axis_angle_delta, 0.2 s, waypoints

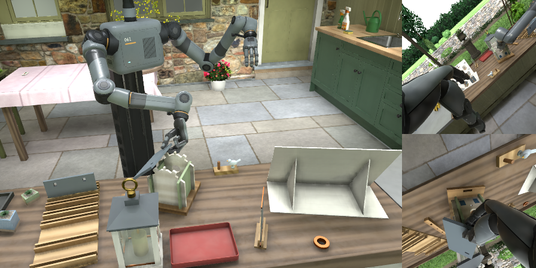R 635 -206 998, 16 -95 -28, 51 32 -80, 3, tips 17 36 124, 24 55 125, 6 55 124, -14 43 56. L 503 400 1205, 17 -14 -98, -74 63 -22, 96, tips 17 13 122, 29 -106 123, 6 -107 125, -18 -107 121. Base. Camera 1584 -754 1640, -70 54 -47, 62 78 -3

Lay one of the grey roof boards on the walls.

right position: 0.1 0.0 -0.3; rotation: -0.15 0.95 0.29 3.4; gripper: 0.0; thumb: 0.6 3.3 -1.6; index: -0.2 -2.1 -1.0; middle: 0.0 -1.1 -0.7; ring: 0.0 0.0 0.0
left position: 0.0 0.1 0.0; thumb: 0.0 0.0 0.0
base: 0.0 0.0 0.0
